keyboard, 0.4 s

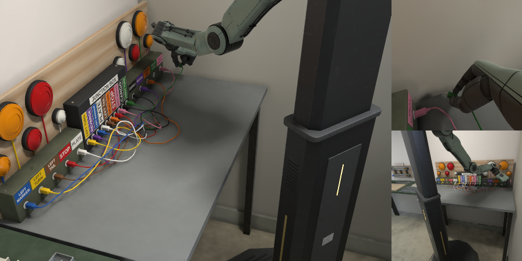R -74 794 1798, -19 90 39, 89 0 45, 1, tips 21 42 149, 22 70 150, 8 54 76, -13 52 67. Base. Camera 880, -1 54 84, 100 1 0

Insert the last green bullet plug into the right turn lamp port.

> a13 f5 s15 q15 x1 thumb -1 -2 1 index -1 2 1
